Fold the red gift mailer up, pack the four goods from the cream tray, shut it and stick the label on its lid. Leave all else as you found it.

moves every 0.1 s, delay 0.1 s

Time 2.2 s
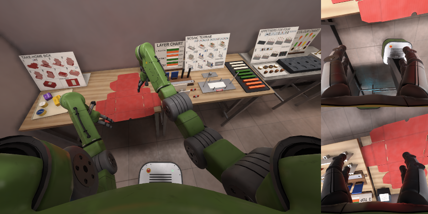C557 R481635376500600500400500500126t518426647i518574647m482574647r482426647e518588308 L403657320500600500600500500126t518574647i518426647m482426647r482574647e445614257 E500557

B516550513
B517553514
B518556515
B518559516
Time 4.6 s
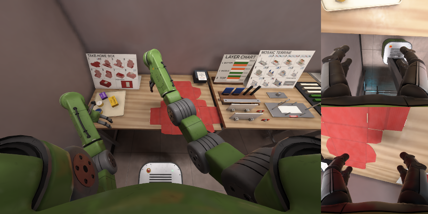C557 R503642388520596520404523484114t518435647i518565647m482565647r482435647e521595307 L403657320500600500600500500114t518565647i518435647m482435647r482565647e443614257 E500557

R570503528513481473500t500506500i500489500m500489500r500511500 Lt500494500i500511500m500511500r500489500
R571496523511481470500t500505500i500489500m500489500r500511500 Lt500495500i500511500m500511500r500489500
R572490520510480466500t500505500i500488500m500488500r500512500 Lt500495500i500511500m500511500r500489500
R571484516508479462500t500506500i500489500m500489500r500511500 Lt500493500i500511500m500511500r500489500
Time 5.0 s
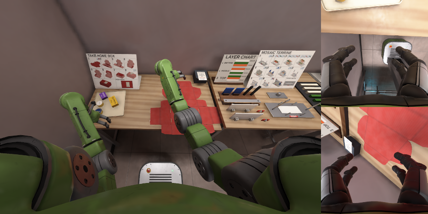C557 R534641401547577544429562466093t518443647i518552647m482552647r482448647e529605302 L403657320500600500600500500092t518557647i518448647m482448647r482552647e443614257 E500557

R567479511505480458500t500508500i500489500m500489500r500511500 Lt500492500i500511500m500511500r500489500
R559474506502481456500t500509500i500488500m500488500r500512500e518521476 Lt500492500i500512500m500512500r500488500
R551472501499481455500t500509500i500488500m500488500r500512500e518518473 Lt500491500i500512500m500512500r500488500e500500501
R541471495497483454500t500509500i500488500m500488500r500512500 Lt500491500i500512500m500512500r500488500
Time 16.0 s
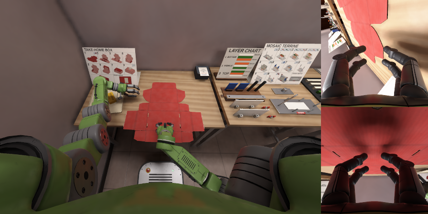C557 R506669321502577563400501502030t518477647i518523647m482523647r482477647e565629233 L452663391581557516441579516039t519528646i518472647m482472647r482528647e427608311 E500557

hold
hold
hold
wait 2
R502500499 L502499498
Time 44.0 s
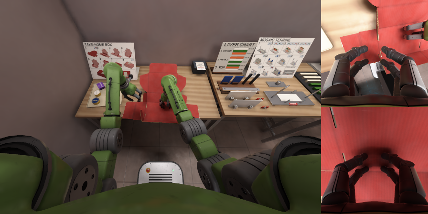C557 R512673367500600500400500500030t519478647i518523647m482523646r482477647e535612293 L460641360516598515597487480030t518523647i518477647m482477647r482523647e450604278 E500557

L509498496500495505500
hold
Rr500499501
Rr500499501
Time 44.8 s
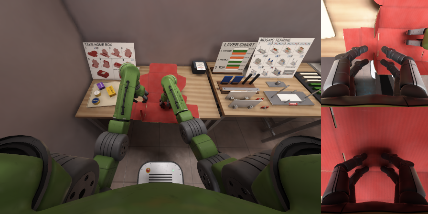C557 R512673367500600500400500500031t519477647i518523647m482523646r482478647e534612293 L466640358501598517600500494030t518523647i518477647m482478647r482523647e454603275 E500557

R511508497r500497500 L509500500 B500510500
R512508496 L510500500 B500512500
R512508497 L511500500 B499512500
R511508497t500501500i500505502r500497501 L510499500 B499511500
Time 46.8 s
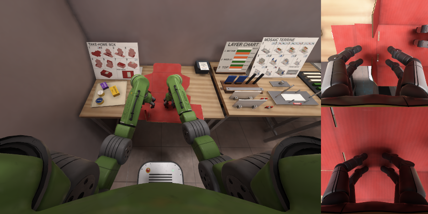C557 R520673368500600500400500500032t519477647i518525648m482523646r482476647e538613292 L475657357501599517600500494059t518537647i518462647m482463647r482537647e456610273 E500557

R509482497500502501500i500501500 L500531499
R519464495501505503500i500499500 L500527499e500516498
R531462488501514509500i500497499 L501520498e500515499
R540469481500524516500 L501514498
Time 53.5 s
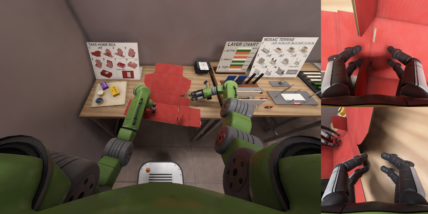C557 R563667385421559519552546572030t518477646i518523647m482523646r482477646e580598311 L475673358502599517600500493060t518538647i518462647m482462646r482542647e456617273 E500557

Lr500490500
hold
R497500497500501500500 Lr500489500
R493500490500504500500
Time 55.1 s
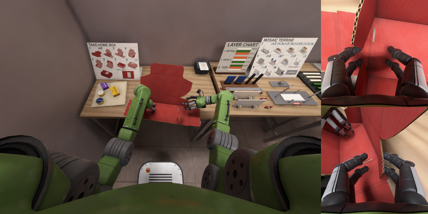C557 R547664364423559523543522588032t518477646i518525647m482524646r482477647e564615282 L475673358501599517600500494060t518538647i518462647m482461647r482536647e456618273 E500557

R493499474514480496500
R482496481506490497500 Lr500496500
R474493493500499497500i500495499
R474491510500503497500i500494499
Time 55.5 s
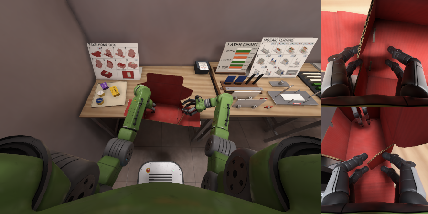C557 R542664355422561516524505597032t518477646i518525647m482523646r482477647e561617275 L475673358501599517600501494060t518538647i518462647m482461647r482536646e456618273 E500557

R476493522502505497500i500495499 Lr500497501
R476499526502508497500
R475505525502513496500 Lr500497501
R474509523501521496500 Lm500503500r500498500
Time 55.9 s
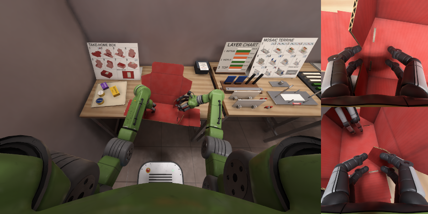C557 R532662364427564525533502594026t518477646i518519646m482523646r482477647e557618275 L475673358501598517600500494060t518538647i518462647m482462647r482536646e456618273 E500557

R478510517500522497500i500502501
R488506509500513499500i500503501
R497503503500505500500i500503501m500501501 Lr500499501
hold
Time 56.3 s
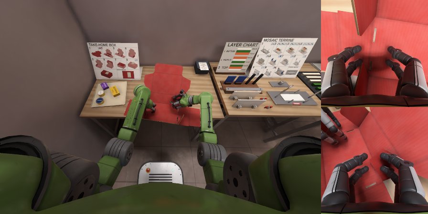C557 R525665371437567540554500584028t518477646i518521646m482522646r482477647e552621270 L475673358501598517600500494060t518538647i518462647m482462646r482537646e456618273 E500557

R506499497500496501500m500502501
R522492491500484503500
R537487487498478505500 Lm500502501
R546489489492486507500 Lr500499501
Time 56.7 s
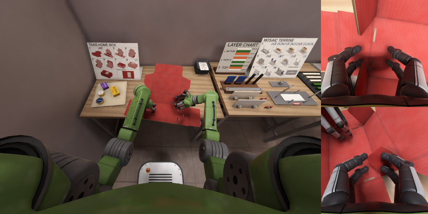C557 R532663368430565531542502591029t518477646i518522647m482523647r482477647e555620273 L475673358501598517600500494060t518538647i518462647m482463646r482537646e456618273 E500557

R547495492488494507500
R543501493492494505500
R535507492500488503500
R521512492511479501500 Lm500502502
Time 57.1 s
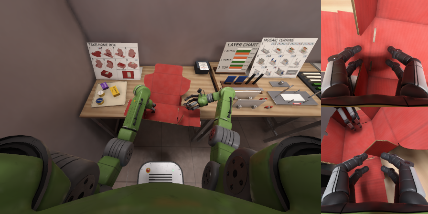C557 R552662362420560512525514596029t518477646i518522647m482523647r482477647e568612287 L475673358501598517600500494060t518538647i518462647m482462646r482537646e456618273 E500557

R509512494515477500500 Lr500500502
R502507497509487499500
hold
Lm500502501r500501501
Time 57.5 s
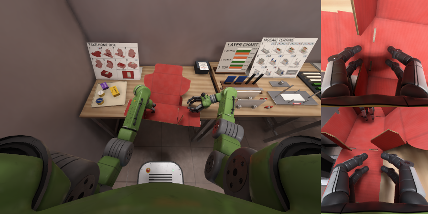C557 R554666361419558503504500600029t518477646i518522647m482523647r482477647e571611292 L475673358501599517600500494060t518538647i518462647m482462647r482537647e456618273 E500557

R499500500500500499500 Lr500502501
hold
R496501498
R487504492500503499500 L499509498r500502501
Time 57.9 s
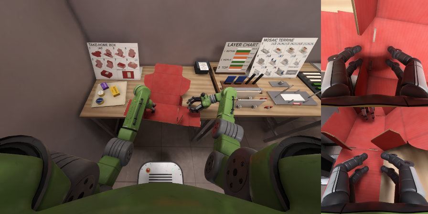C557 R554666360419559503504500600029t518477646i518522647m482523647r482477647e571611292 L475673358501599517600500494060t518538647i518462647m482462647r482537647e456618273 E500557

R481506488500505498500
R481508488500505498500 L499507497r500503501
R487509492500503498500
R494511496 L500506498m500501500
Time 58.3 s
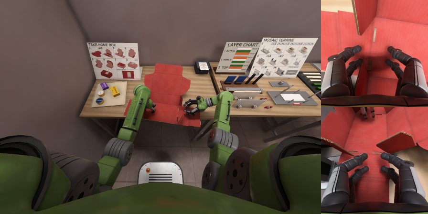C557 R547669356421561508510500599029t518477646i518522647m482523647r482477647e565616283 L475673358501599517600500494060t518538647i518462647m482463647r482537647e456618273 E500557

R499509499 L500505497
R501505502500499500500 L500505497500498500500m500499500
R501504503500497500500 L501505496500497500500m500500501
R501504506500495500500r500503500 L502505494500496500500m500499500r500503500
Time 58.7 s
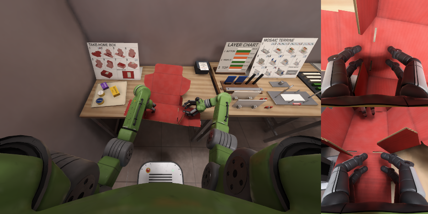C557 R547671357422562508510500600029t518477646i518522647m482523647r482474647e565617282 L475673358501598517600500496060t518538647i518462647m482463647r482537647e456618273 E500557

R502504509500494500500r500505499 L503505493500495500500r500504500
R503504510500494500500r500509499 L503505493500494500500
R503504510501494499500r500512498 L503505494500494500500
R502504510501494499500m500501500r500513498 L504505493499494500500m500501500
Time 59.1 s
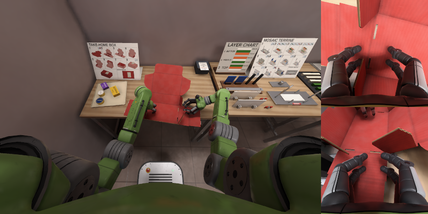C557 R548671360421561501502501600029t518477646i518522647m482522646r482470648e568614291 L476673356499598518600500503060t518538647i518462647m482461647r482537646e456618271 E500557

R501504509501494500500r500513498 L504505493499494500500m500502500r500505501
R501504509501495500500r500514497 L503505494500495500500
R501504507501496499500r500513497 L502505495500496500500
R500504504r500513497 L502505496499497500500
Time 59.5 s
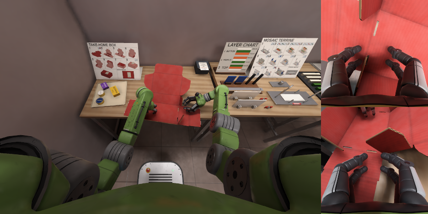C557 R548671364421561494494501600029t518477647i518522647m482522646r482474647e570610299 L477673354498598518599500511060t518538647i518462647m482461646r482537646e457618270 E500557

L502505496m500503501r500506501
Rr500511498
R501499498502499500500r500511498
R503489494503499501500e499504489 L500506498e500503498
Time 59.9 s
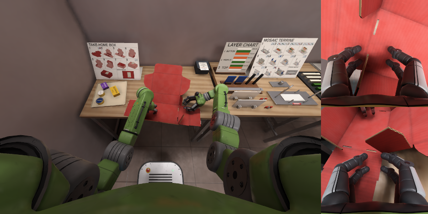C557 R548671365422562493492501600029t518477647i518522647m482523646r482481645e570609301 L477673354498598517599500513060t518538647i518462647m482462647r482538647e457618269 E500557

R508481487506499501500r500500501 L500508498r500505501
R515482475509498501500r500493502 L500509498m500503500
R520485467511497501500r500491502 L500510498
R522488465512497502500 L500512498
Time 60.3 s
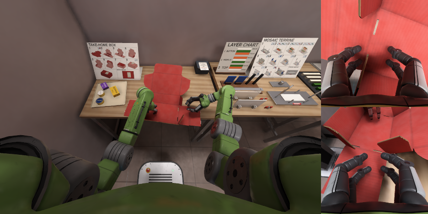C557 R553664357421562498491490599029t518477647i518522647m482523646r482482646e570611292 L477673354498599517599500512060t518538647i518462647m482461646r482538646e457618269 E500557

R514492468511497502500 Lr500506501
R494500475506498502500
R482505485502499501500 Lm500504501
R487504494
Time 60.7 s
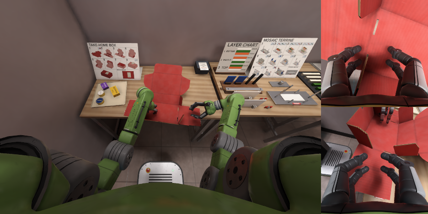C557 R555662345420560505489477597029t518477647i518522647m482523646r482478646e567614278 L477673354498599517599500512060t518538647i518462647m482461646r482538646e456618270 E500557

Lr500506502
L500512498
Lm500504502
R500500500
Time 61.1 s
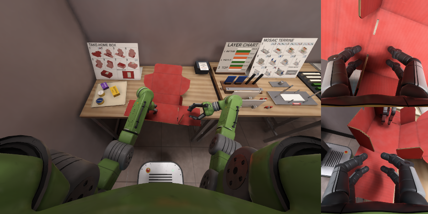C557 R553663344420560505488477597029t518477647i518522647m482523646r482478646e565615276 L477673354498599517599500512060t518538647i518462647m482461646r482538646e457618270 E500557

R499500499
R497501487502496499500 L500509498m500505501r500506502
R494502472505492498500 L500506498
R492502463506490498500 L499505500501504500500
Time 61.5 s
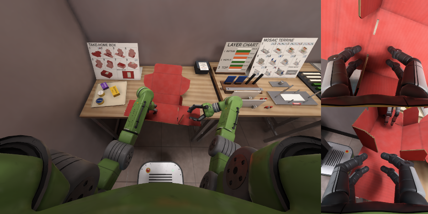C557 R553663340421561503484475595029t518477647i518522647m482523646r482478646e564615274 L477673354497599516599500512060t518538647i518462647m482462647r482538646e457618270 E500557

R492503462506490498500 L498505503501509500500
R495510472505492498500 L497505505501512500500
R497518486503495499500 L496505506501512500500
R499519499 L496506508501512500500m500499501r500502501
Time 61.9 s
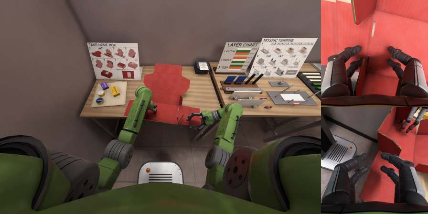C557 R550666327423563499472467590029t518477647i518522647m482523646r482478646e559616263 L476673356501599517600500499060t518538647i518462647m482467647r482542647e456618271 E500557

R501514507 L496506508501512500500m500497501r500500501
R501508510499499500500 L497505505500507501500m500495501r500497501
R501503509500498500500 L498506502500501501500m500493501r500494500
R502501508500497499500 L498506500501498501500m500493501r500492500
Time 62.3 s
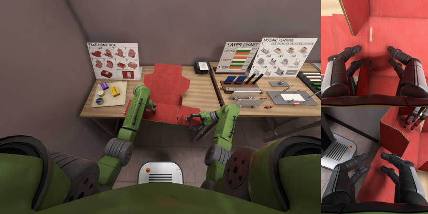C557 R550672329422563497470468590029t518477647i518522647m482523646r482478646e560619265 L475673358503599516599499486060t518538647i518462647m482467647r482546648e456618273 E500557

R503500509500496499500 L498506499501496501500m500492500r500491499
R503499511500496500500 L498506498500496501500m500492500r500491499
R503499511500496500500 L498505498500496501500m500492500r500490499
R502499510500496499500 L497505498500496500500r500491500
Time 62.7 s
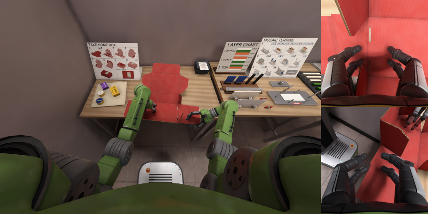C557 R552672333422563492465468588029t518477647i518522647m482523646r482476647e563618271 L476673358502599517600500491060t518538647i518462647m482464646r482542647e456618273 E500557

R502499509501497499500 L497505498500497500500m500494501r500492500
R501499506501498500500 L498505497500497501500m500494501r500493500
R500498504 L498505497
R500489500500499499500
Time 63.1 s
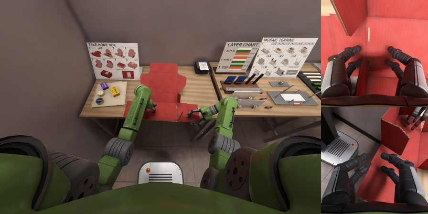C557 R553672336423563489461467586029t518477647i518522647m482523646r482476647e565616276 L476673358501599517600500496060t518538647i518462647m482461646r482537646e456618273 E500557

R499477496500500499500 L497505498500500500500m500496501r500496500
R497473501498506500500 L497506497m500497501
R496477510494514502500 L497507497r500497500
R495488519491521502500 L498509498m500497501
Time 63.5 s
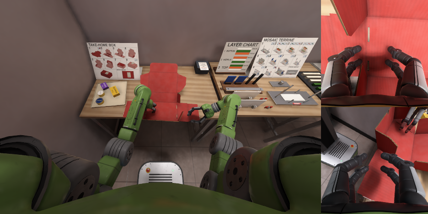C557 R553663337423563493467469589029t518477647i518522647m482523646r482477647e564612275 L475673358501598517600500496060t518538647i518462647m482461646r482536646e456618273 E500557

R494501524489525502500 L498510498500500500500r500498501
R495505518492518502500 L498512497
R498502508497508501500 L498513497r500499501
Lm500498502r500500501
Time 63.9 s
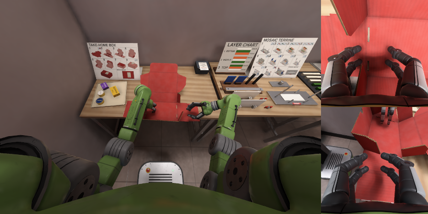C557 R551662346421561507494481598029t518477647i518522647m482523646r482477647e564613275 L475673359501598518600500496060t518538647i518462647m482461646r482536646e456618273 E500557

hold
Lr500501502
hold
R498500500 L498514497m500498502r500501502
R489499499 Lm500499502r500502502
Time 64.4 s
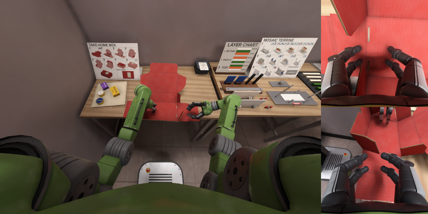C557 R551662346421561508495481598029t518477647i518522647m482523646r482477647e564613275 L475673359500598517600500496060t518538647i518462647m482461646r482536646e456618274 E500557

R478499497500501500500
R474499500498503500500 Lr500503502
R474500505495504500500
R476502512491503500500 Lr500503502
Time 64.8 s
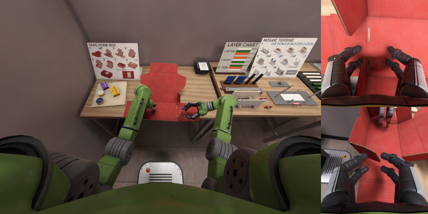C557 R543662346421561509498483598029t518477647i518522647m482523646r482477647e560614272 L475673359501598517600500496060t518538647i518462647m482462647r482536646e456618274 E500557

R476504518488502500500 Lr500504502
R474503514490497498500
R471501505494491497500
R469499496497489497500 Lr500505501
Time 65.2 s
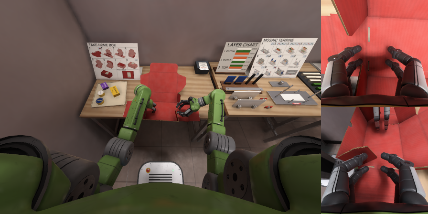C557 R532663350422563498495498600029t518477647i518522647m482523646r482477647e558613278 L475673359501598517600500496060t518538647i518462647m482462647r482536647e456618274 E500557

R470500491499488497500 Lm500499501
R473503486500488497500
R477506483500490498500
R485506487500494499500 Lr500505502
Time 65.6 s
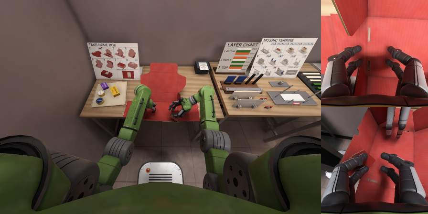C557 R520664345427566483477500597029t518477646i518522647m482523646r482477647e554611281 L475673359500599517600500496060t518538647i518462647m482462646r482537646e456618274 E500557

hold
R499500500500499500500
R501500501500500500500 Lm500498502r500506502
R514497505500506501500r500499500
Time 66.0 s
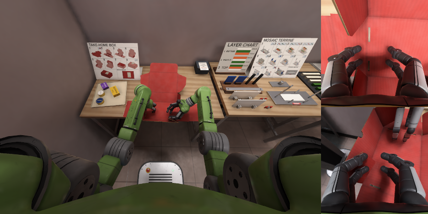C557 R517665343428567480474500596029t518477646i518522647m482523646r482478646e553612280 L475673359501598517600500496060t518538647i518462647m482462646r482537646e456618274 E500557

R531494510500514503500
R542493510502515504500
R545494506504513504500
R546496502506509503500 Lm500497502r500506502
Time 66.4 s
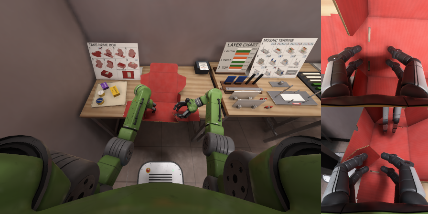C557 R531662346423564495491497600029t518477646i518522647m482523646r482477646e557612277 L475673359501598517600500496060t518538647i518462647m482462646r482537646e456618274 E500557

R546499499508504502500
R535504514504500501500e518494517 Lr500507502
R520507535498498501500e522491543 Le499505495
R511508544494497501500
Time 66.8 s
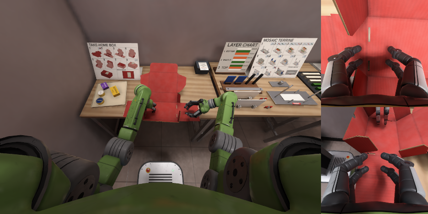C557 R549662351420560504497490599029t518477646i518522647m482523646r482477646e564611279 L475673359501598518600500496060t518538647i518462647m482462647r482537647e456618274 E500557

R506507542494498501500
R504506539494498500500 Lr500508502
R502505531495499499500 L499514497
R500502517
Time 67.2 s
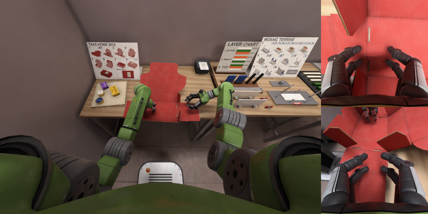C557 R552664367419558495493499600029t518477646i518522647m482523646r482477646e573604302 L475672359501599517600500496060t518538647i518462647m482462647r482537647e456617273 E500557

hold
Lm500497501r500509501
hold
Re499511498
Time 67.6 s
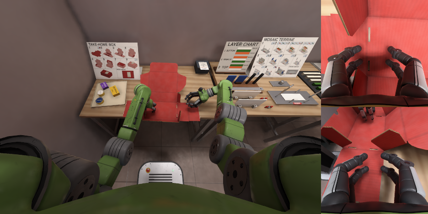C557 R552665370419559495493500600029t518477646i518522647m482523646r482477646e574602307 L475672359501598517600500496060t518538647i518462647m482462647r482537647e456617274 E500557

Re499510498
Lm500496502
Lr500509502
Rt500491502i500509502m500508502r500492502
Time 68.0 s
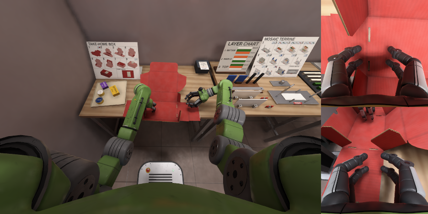C557 R552664370419559495493500600029t518477646i518522647m482523646r482477646e573604306 L475672359501599517600500496060t518538647i518462647m482462646r482537646e456616274 E500557

Rt500466503i500533503m500533503r500467503
Rt500440493i500558494m500560494r500440494
Rt500437482i500567482m500565484r500436484 Lr500510502
Rt500454478i500552478m500551478r500449478 Lm500495502
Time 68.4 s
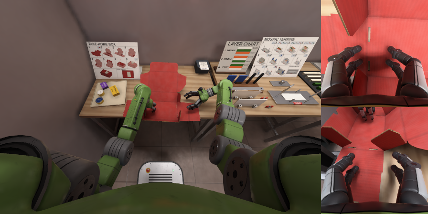C557 R552664370419559495493500600113t518433647i518562648m482563648r482437648e574603306 L475672359501599517600500496060t518538647i518462647m482462646r482537646e456616274 E500557

Rt500476484
Rt500490492r500487491
hold
hold
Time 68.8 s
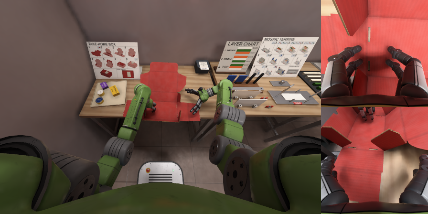C557 R552664370419559495493500600126t518403632i518601630m482600630r482400630e574603306 L475672359501599517600500496060t518538647i518462647m482462646r482537646e456616274 E500557

hold
R489510501499498500500 Lr500511502
R478518501498497500500
R474516500498497500500
